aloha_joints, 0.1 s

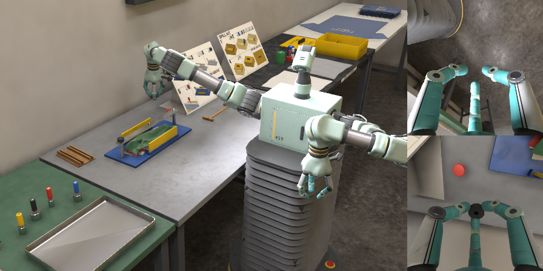R joints 136 48 72 77 31 87 47, 30 -764 941, -7 -9 -99, 94 -34 -3, 25, tips 0 -19 146, 19 11 146, -18 11 146. L joints 112 48 -87 116 -112 126 117, 405 220 971, 0 0 -100, 0 100 0, 31, tips 0 23 147, 20 -12 147, -21 -12 146. Torso joints 218. Base. Camera 1580 598 1822, -73 -50 -48, -57 82 0
[1.959, 0.837, -1.515, 2.030, -1.957, 2.194, 2.039, 0.22, 0.000, 0.023, 0.147, 0.020, -0.012, 0.147, -0.021, -0.012, 0.146, 2.377, 0.834, 1.254, 1.350, 0.549, 1.524, 0.825, 0.17, 0.000, -0.019, 0.146, 0.019, 0.011, 0.146, -0.018, 0.011, 0.146, 0.218, 0.000, 0.000, 0.000]

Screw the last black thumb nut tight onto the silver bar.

[1.959, 0.837, -1.514, 2.030, -1.957, 2.194, 2.039, 0.22, 0.000, 0.023, 0.147, 0.020, -0.012, 0.147, -0.021, -0.012, 0.147, 2.532, 0.712, 1.297, 1.464, 0.467, 1.393, 0.402, 0.07, 0.000, -0.015, 0.145, 0.013, 0.007, 0.143, -0.012, 0.008, 0.144, 0.218, 0.000, 0.000, 0.000]
